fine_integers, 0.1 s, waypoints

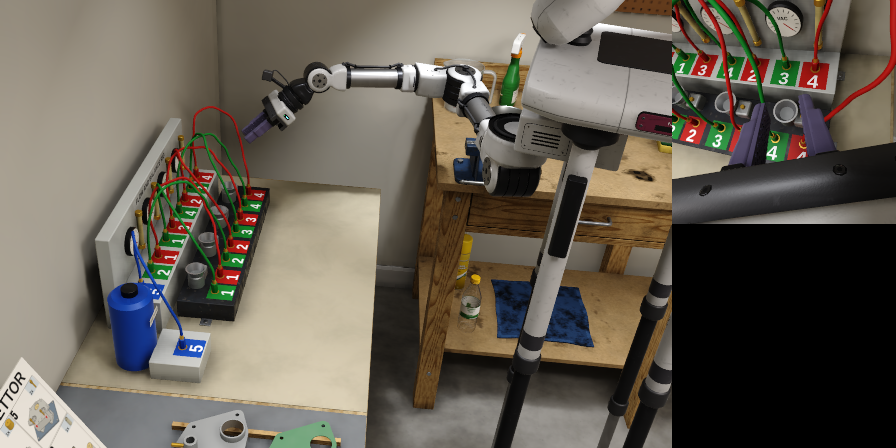R 894 -77 226, 63 44 -63, 58 -82 1, 29. Base. Camera 166 1473 1087, 25 -80 -55, -94 -33 5
89370,-7695,22565,-25033,-8018,-11923,2906,0,0,0

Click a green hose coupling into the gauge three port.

85598,-8043,25056,-25287,-8029,-11670,6906,-27,37,0
